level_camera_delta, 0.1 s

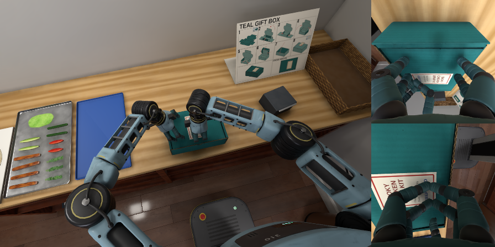R 39 721 279, 3 99 -13, 22 -14 -97, 0, tips 19 -10 125, 19 1 121, -19 4 124, -19 -7 125. L -55 715 312, 40 91 11, -21 -3 98, 85, tips 19 50 131, 19 -50 131, -19 -51 131, -19 51 131. Base. Camera 1681, -2 91 42, 100 2 0

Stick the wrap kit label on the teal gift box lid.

R500501497500500500535t500484506i500526509m500522507r500481506 L500507499497500499485t501497501i500501500m500501500r500500499 B500500500
